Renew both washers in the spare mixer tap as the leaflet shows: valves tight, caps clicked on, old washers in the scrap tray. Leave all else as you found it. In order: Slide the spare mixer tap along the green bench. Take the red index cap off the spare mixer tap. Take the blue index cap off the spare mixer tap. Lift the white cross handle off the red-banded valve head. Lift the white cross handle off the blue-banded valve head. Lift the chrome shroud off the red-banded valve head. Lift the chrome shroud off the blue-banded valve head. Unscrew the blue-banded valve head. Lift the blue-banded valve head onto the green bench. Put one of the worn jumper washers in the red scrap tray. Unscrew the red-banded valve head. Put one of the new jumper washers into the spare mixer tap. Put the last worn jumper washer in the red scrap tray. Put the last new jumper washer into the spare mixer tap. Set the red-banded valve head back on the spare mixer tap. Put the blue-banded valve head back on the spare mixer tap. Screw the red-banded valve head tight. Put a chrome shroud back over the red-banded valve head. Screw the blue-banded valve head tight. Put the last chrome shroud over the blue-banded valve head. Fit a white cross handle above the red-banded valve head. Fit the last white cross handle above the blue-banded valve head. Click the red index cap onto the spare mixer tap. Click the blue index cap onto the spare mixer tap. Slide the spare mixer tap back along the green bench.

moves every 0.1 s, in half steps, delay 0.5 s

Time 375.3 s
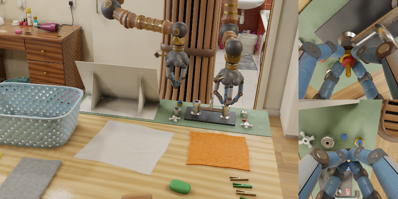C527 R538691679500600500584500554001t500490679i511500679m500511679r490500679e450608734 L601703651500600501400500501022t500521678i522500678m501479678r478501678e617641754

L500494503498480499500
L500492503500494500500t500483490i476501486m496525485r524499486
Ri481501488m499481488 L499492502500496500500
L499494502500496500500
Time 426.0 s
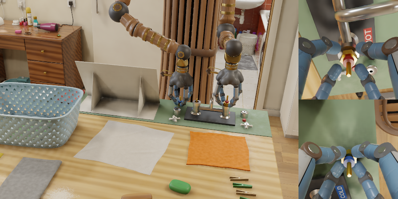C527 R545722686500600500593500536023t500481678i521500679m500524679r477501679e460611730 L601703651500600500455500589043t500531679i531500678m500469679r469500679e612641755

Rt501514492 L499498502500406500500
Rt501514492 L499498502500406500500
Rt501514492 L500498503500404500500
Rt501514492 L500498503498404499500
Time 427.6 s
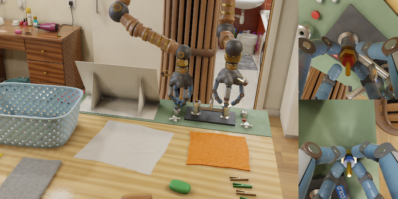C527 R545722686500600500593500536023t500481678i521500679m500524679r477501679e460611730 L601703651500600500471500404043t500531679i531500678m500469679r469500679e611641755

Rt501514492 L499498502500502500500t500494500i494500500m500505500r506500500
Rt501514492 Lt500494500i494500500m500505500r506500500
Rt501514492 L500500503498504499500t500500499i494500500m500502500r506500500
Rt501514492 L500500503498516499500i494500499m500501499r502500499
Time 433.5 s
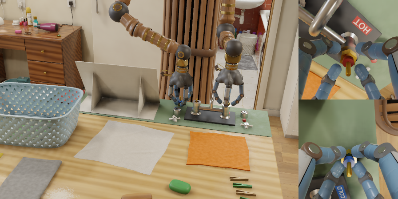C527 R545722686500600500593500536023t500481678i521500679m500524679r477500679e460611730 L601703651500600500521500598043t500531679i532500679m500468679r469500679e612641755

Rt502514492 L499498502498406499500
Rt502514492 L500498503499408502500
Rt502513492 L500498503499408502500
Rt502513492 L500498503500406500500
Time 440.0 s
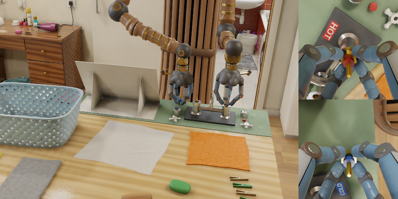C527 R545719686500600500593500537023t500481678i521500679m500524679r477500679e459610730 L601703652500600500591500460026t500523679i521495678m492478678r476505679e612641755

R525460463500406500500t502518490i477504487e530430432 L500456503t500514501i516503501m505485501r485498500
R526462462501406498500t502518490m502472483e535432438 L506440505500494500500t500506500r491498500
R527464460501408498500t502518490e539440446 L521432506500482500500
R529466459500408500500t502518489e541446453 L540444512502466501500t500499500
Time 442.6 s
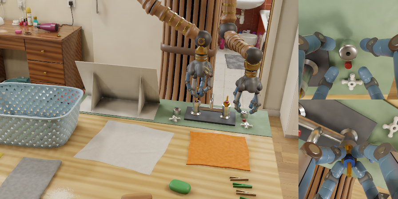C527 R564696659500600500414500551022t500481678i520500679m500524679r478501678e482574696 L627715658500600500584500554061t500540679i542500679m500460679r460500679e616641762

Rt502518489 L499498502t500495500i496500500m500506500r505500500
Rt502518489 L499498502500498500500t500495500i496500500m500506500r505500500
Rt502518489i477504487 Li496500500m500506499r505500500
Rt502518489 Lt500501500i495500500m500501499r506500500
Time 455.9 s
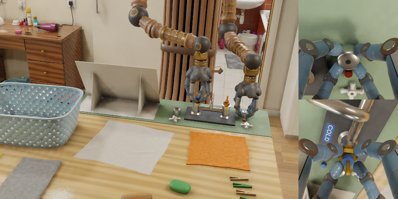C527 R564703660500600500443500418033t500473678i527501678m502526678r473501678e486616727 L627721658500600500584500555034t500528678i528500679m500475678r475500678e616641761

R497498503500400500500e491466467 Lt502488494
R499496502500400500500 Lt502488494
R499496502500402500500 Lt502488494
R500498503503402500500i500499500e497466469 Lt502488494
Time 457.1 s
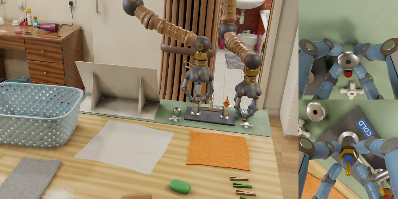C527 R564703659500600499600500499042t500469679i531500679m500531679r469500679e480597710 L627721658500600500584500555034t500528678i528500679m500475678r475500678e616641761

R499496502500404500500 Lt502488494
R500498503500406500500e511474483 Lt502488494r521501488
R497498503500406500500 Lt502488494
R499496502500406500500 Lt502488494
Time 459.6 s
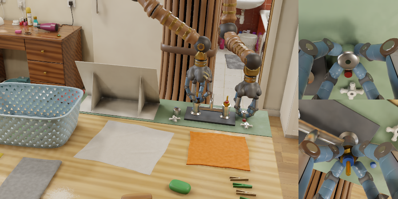C527 R564703659500600500413500550029t500476680i522500680m500525679r478500680e484576697 L627721658500600500584500555034t500528679i528500679m501475678r475500678e616641761

R499498504498596499500t500517490 Lt502488494
R499498504498596499500i475503484 Lt502488494
R500498503500598500500 L500498503t502488494
R500498503500600500500e502528517 Lt502488494
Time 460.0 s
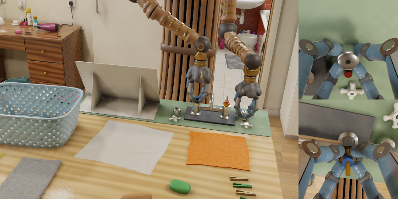C527 R564703659500600500438500578025t500478679i520499679m501523678r479502679e484579698 L627721658500600500584500555034t500528679i528500679m501475678r475500678e616641761

R499498504500600500500i474504484m498476486r527496484 Lt502488494
R500498503500598500500 Lt502488494
R499498502500598500500e505528519 Lt502488494
R499498502500600500500i474505484r527495484 Lt502488494
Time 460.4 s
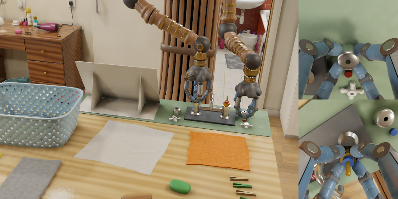C527 R564703659500600500506500600024t500478678i520498679m501522678r479502679e480587703 L627721658500600500584500555034t500528679i528500679m501475678r475500678e616641761

R499498502500600500500 Lt502488494
R499498502499598502500e508528522 Lt502488494
R499498502499598502500 Lt502488494
R499498502500602500500r527494484 Lt502488494
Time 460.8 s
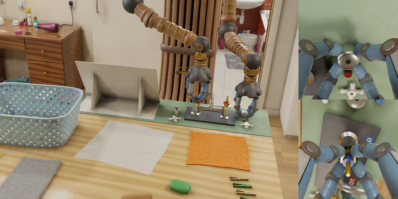C527 R564703659500600500574500567024t500479678i520498679m501522678r479502679e480594708 L627721658500600500584500555034t500528679i528500679m501475678r475500678e616641761

R499498502498604499500e510530526 Lt502488494
R499498502499604502500 Lt502488494
R499498502500604500500 Lt502488494
R497498503500604500500e514528527 Lt502488494
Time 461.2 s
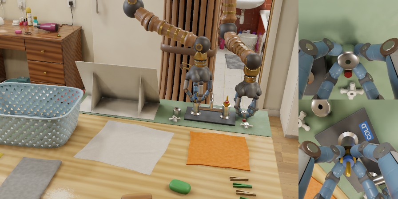C527 R564703660500600500600500498024t500479678i520499679m500523678r479502679e480601713 L627721658500600500584500555034t500528679i528500679m501475678r475500678e616641761

R497498503499604502500i474506484m498476486r527494484 Lt502488494
R499498502499604502500 Lt502488494
R497498503497604500500e518524525 Lt502488494
R497498503497604500500 Lt502488494
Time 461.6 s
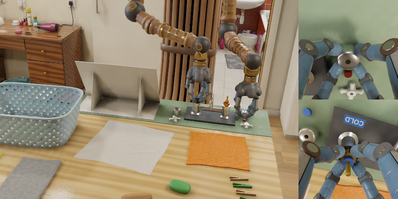C527 R564703660500600500568500427024t500478678i520499679m500522678r479501679e483608720 L627721658500600500584500555034t500528679i528500679m501475678r475500678e616641761

R497498503500598500500 Lt502488494
R497498503500564500500r527493483 Lt502488494
Lt502488494
Lt502488494
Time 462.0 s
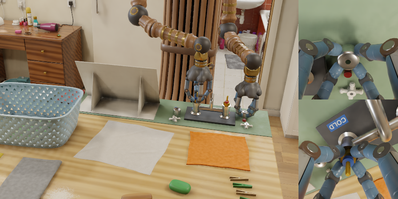C527 R564703659500600501495501400024t500478678i520499679m500522678r479501679e487615726 L627721658500600500584500555034t500528679i528500679m501475678r475500678e616641761

Lt502488494
Rt500514492i479504487m499481489r522496487 Lt502488494
Rt500505498i492502496m500492497r509498496 Lt502488494
Rt500499500i501500500m500501500r499500500 Lt502488494
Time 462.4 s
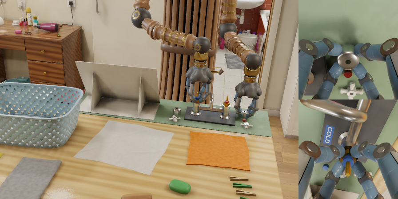C527 R564703659500600501434501425024t500478678i520499679m500522678r479501679e490619732 L627721658500600500584500555034t500528679i528500679m501475678r475500678e616641761

Rt500499500m500501500r499500500 Lt502488494
R497498503500496500500t500499500i501501500m500502500r498500500 Lt502488494
R497498503500492500500t500499499i501501499m500502499r498500499 Lt502488494
R497498503500488500500t500496499i505501499m500505499r494500499 Lt502488494
R499498504500470500500t500492499i510501499m500507500r492500500e491490485 Lt502488494r521502489
R499498504500448500500t500492500i509501500m500505501r493499500 Lt502488494
R499498502500426500500t500497500i505501500 Lt502488494
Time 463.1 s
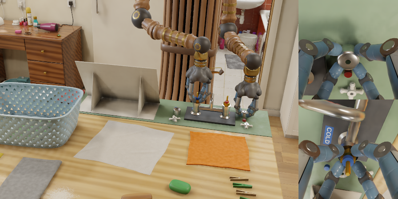C527 R564703659500600500433500426028t500476679i522498679m500524679r477501680e490620732 L627721658500600500584500555034t500528679i528500679m501475678r475500678e616641761

R502498501500410500500e484474472 Lt502488494
R500498503500402500500 Lt502488494
R497498503501400498500e483470468 Lt502488494
R500498503501400498500 Lt502488494m498519491
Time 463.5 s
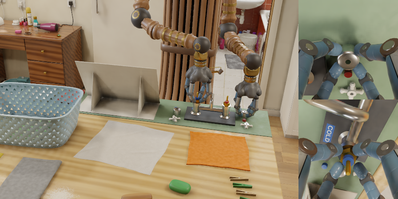C527 R564703660500600500442500418037t500472678i527499678m500528678r472501679e489619731 L627721658500600500584500555034t500528679i528500679m501475678r475500678e616641761

R499496502500400500500 Lt502488494
R497496503500400500500e490466468 Lt502488494m498519490
R497498503501400498500 Lt502488494
R499498502503400500500 Lt502488494
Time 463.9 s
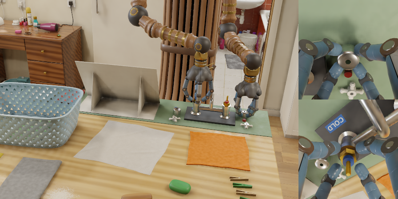C527 R564703659499600500504500400043t500468678i532500678m500531679r469500679e485614726 L627721658500600500584500555034t500528679i528500679m501475678r475500678e616641761

R500498503502400501500e497466469 Lt502488494r521501489
R500496503500400500500 Lt502488494
R499498502501402498500e497466472 Lt502488494
R497498503501402498500 Lt502488494
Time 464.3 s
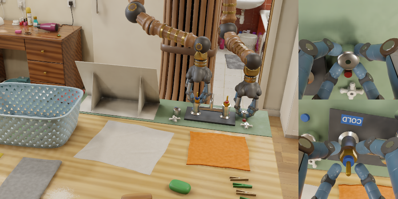C527 R564703660500600499573500431043t500468678i532500678m500531679r468500679e482608719 L627721658500600500584500555034t500528679i528500679m500475679r475500678e616641761

R497496503500400500500 Lt502488494
R500496503500400500500e503466474 Lt502488494
R500498503500400500500 Lt502488494
R499498502500400500500 Lt502488494m499519490
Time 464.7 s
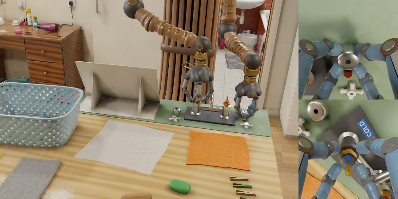C527 R564703659499600500600501502043t500468678i532500678m500531679r468500679e481601713 L627721658500600500584500555034t500528679i528500679m500475679r475500678e616641761

R499498502501400498500e506470479 Lt502488494
R497498503501402498500 Lt502488494
R497496503500404500500 Lt502488494
R500498503500406500500e511474483 Lt502488494
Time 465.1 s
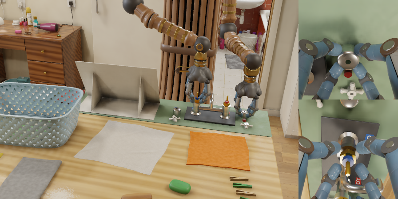C527 R564703660500600500571500571043t500468678i532500678m500531679r468500679e480593707 L627721658500600500584500555034t500528679i528500679m500475679r475500678e616641761

R500498503500406500500 Lt502488494
R499496502500404500500 Lt502488494
R497498503500404500500e509478486 Lt502488494
R497498503500432500500 Lt502488494
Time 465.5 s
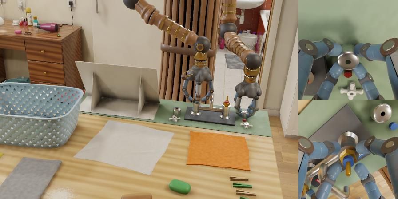C527 R564703659500600500501500600043t500468678i532500678m500531679r468500679e481587703 L627721658500600500584500555034t500528679i528500679m500475679r475500678e616641761

R497498503500470500500 Lt502488494
Lt502488494
Lt502488494
Lt502488494
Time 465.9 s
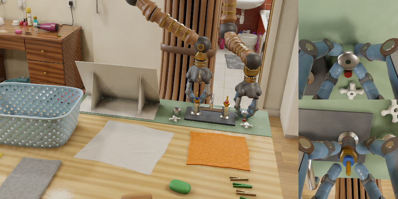C527 R564703660500600500434500575043t500468678i532500678m500531679r468500679e483582700 L627721658500600500584500555034t500528679i528500679m500475679r475500678e616641761

Rt500504500i496500500m500495500r505500500 Lt502488494
R500498503500502500500 Lt502488494
Rt500504500m500495500r505500500 Lt502488494
R499498502500502500500t500504500i496500500m500495500r505500500 Lt502488494
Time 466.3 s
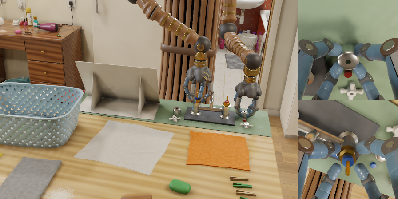C527 R564703660500600500414500550043t500468678i532500678m500531679r468500679e483579698 L627721658500600500584500555034t500528679i528500679m500475679r475500678e616642761

Rt500504500i496500500m500495500r505500500 Lt502488494
R497498503498504499500t500504500i496500500m500495500r505500500 Lt502488494
R499498504498514499500t500504501i496500501m500495500r501500500 Lt502488494
R499498502500528500500t500504500i495500500m500494499 Lt502488494
R499500502500548500500t500505497i491500495m499491495r511500495 Lt502488494
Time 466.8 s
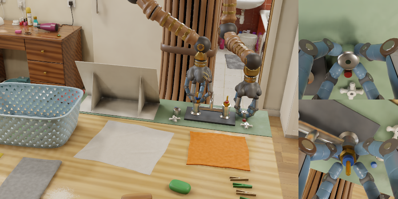C527 R564703660500600500414500551035t500472678i528500678m500527679r473500679e483579698 L627721658500600500584500555034t500528679i528500679m500475679r475500678e616642761

R500500503500572500500t500514491i478500486m499477485r526499485e500516510 Lt502488494
R499500504500588500500t500523484i466500476m499464474r539499474 Lt502488494
R499498502500596500500t500527482i461501472m499461470r542500470 Lt502488494
R499496502500598500500t500526483r541499471e496524515 Lt502488494
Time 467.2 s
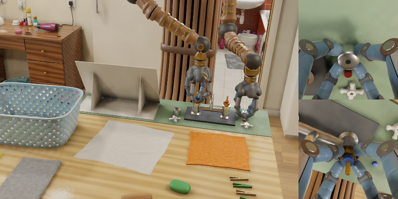C527 R564703660500600500417500556026t500477679i525500679m501522679r476500680e483580699 L627721658500600500584500555034t500528679i528500679m500475679r475500678e616642761

R499496502499598502500m497462471r540499471 Lt502488494
R497496503499598502500 Lt502488494
R497496503498598499500e497524516 Lt502488494
R497496503498598499500 Lt502488494
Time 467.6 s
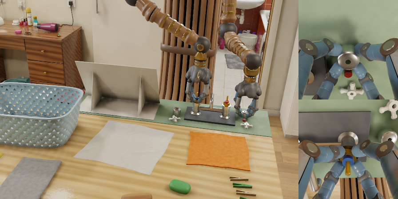C527 R564703660500600500455500589021t500479678i523499678m501520678r478500678e482583701 L627721658500600500584500555034t500528679i528500679m500475679r475500678e616641761

R497496503500598500500 Lt502488494
R497496503500598500500e503528518 Lt502488494
R497496503499598502500m496462471r540498471 Lt502488494
R497496503500600500500 Lt502488494
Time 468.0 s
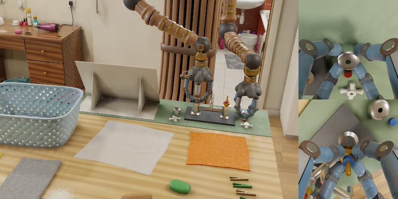C527 R564703660500600500529500596021t500479677i522500678m502520678r478501678e481590705 L627721658500600500584500555034t500528679i528500679m500475679r475500678e616641761

R497496503500602500500e508530522 Lt502488494
R497496503500602500500 Lt502488494
R497496503500602500500i462501472m495462471 Lt502488494
R497496503500602500500e514528524 Lt502488494
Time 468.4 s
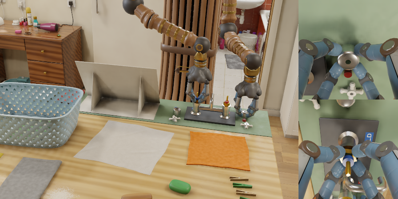C527 R564704659501600500587500550021t500479677i522500678m502520678r478501678e480596709 L627721658500600500584500555034t500528679i528500679m500475679r475500678e616641761

R497496503500604500500 Lt502488494r521500489
R499496504500604500500 Lt502488494
R499496504500602500500e517526524 Lt502488494
R499496504500602500500 Lt502488494
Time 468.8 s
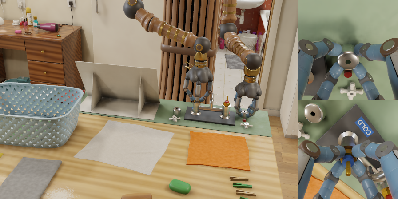C527 R564704659500600500597500475021t500479677i522500678m502520678r478500678e481603715 L627721658500600500584500555034t500528679i528500679m500475679r475500678e616641761

R499496504499604502500 Lt502488494
R499496504499602502500m494462472r539498472e519524524 Lt502488494
R499496504500592500500 Lt502488494
R500496503498578499500 Lt502488494
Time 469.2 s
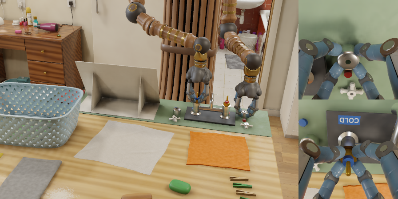C527 R564704659500600500549500413021t500479677i522500678m502520678r478500678e483610722 L627721658500600500584500555034t500528679i528500679m501475679r475500678e616641761

R500496503498558499500i461505472m489462472r537495473 Lt502488494r521501489
R500496503500538500500 Lt502488494
R502496501499518502500t501525483i461508472m484462472r535491474 Lt502488494
Re502492491 Lt502488494
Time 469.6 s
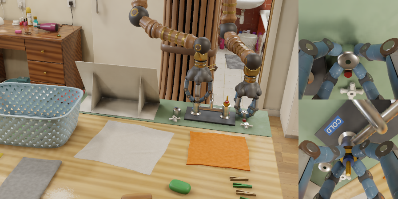C527 R564704659500600500473500404021t500479677i523499678m504519678r479501678e487616728 L627721658500600500584500555034t500528679i528500679m501475679r475500678e616641761

Rt501525483i461511472m481462471r535488474 Lt502488494
Rt501525483r535487474 Lt502488494
Rt501518489i470507481m490469479r527492482 Lt502488494
Rt500506497i491503496m496491496r508497496 Lt502488494
